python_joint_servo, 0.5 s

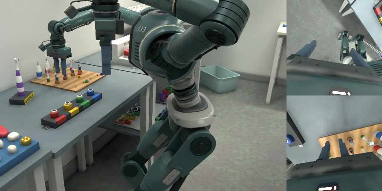R joints 104 52 -111 96 -83 79 -18, 485 -283 898, 0 0 -100, 86 -51 0, 29. L joints 31 122 4 126 136 -102 33, 233 345 1138, 0 0 -100, 0 -100 0, 110. Torso joints 345. Base. Camera 199 1117 1381, -7 -91 -40, -100 8 1
right.servo_j([1.810, 0.913, -1.943, 1.673, -1.441, 1.375, -0.317])
right.gripper.move(0.029)
left.servo_j([0.547, 2.127, 0.078, 2.198, 2.370, -1.773, 0.574])
left.gripper.move(0.110)
torso.move(0.345)
base.move(0.000, 0.000, 0.000)

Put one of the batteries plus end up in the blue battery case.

right.servo_j([1.755, 0.925, -1.940, 1.430, -1.430, 1.365, -0.568])
left.servo_j([0.547, 2.127, 0.078, 2.196, 2.371, -1.774, 0.573])
